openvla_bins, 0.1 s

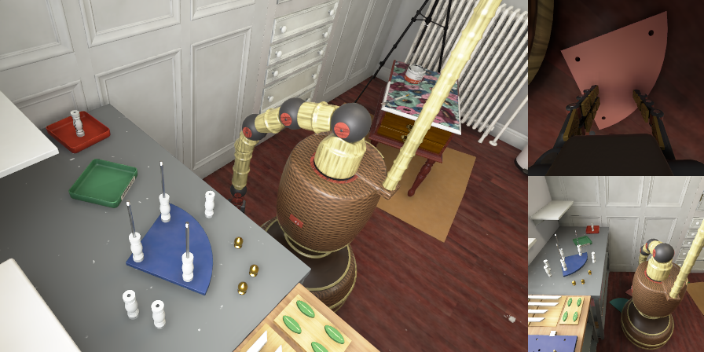R -164 260 1989, -14 70 70, -99 -11 -9, 70. Base. Camera 1628, 14 -70 -70

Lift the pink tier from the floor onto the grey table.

131 126 131 128 130 130 135 128 128 128
